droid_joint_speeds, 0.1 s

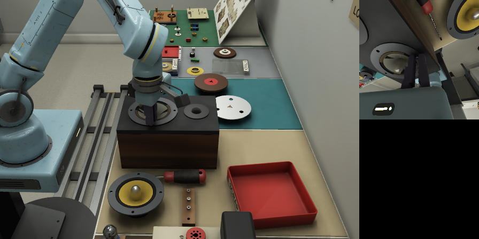R joints -36 38 -82 107 15 85 118, 475 -140 146, 0 -1 -100, -36 -93 1, 7. Torso joints 381. Base. Camera 570 -805 641, -3 80 -60, 100 4 -1

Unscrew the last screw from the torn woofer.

[0.21, -0.48, 0.68, -0.02, -0.33, -0.48, -1.47, 0.94, -0.001, 0.000, 0.000, 0.00]
